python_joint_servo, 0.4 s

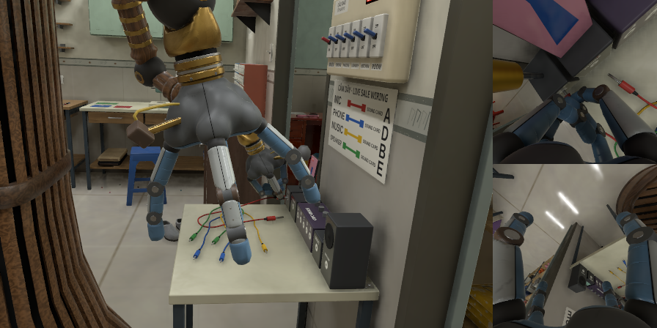R joints 107 76 -127 133 44 -63 -50, 398 -459 1048, 25 0 -97, 1 100 0, 195, tips 0 -110 179, 109 0 179, 0 109 179, -109 0 179. L joints 77 32 -122 93 4 -57 142, 605 197 822, 49 1 -87, 1 -100 0, 6, tips 0 0 164, -27 0 110, -2 -25 166, 15 0 140. Torso joints 612. Base. Camera 356 -945 1248, 11 96 -26, 99 -10 4
right.servo_j([1.859, 1.330, -2.224, 2.316, 0.760, -1.091, -0.871])
right.gripper.move(0.195)
right.move_thumb(0.000, -0.110, 0.179)
right.move_index(0.109, 0.000, 0.179)
right.move_middle(0.000, 0.109, 0.179)
right.move_ring(-0.109, 0.000, 0.179)
left.servo_j([1.349, 0.559, -2.127, 1.632, 0.074, -0.992, 2.483])
left.gripper.move(0.006)
left.move_thumb(0.000, 0.000, 0.164)
left.move_index(-0.027, 0.000, 0.110)
left.move_middle(-0.002, -0.025, 0.166)
left.move_ring(0.015, 0.000, 0.140)
torso.move(0.612)
base.move(0.000, 0.000, 0.000)

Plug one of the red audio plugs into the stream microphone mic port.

left.servo_j([1.347, 0.558, -2.123, 1.632, 0.073, -0.991, 2.480])
left.gripper.move(0.000)
left.move_thumb(0.000, -0.014, 0.152)
left.move_index(-0.026, 0.000, 0.113)
left.move_middle(0.000, -0.006, 0.153)
left.move_ring(0.022, 0.000, 0.128)
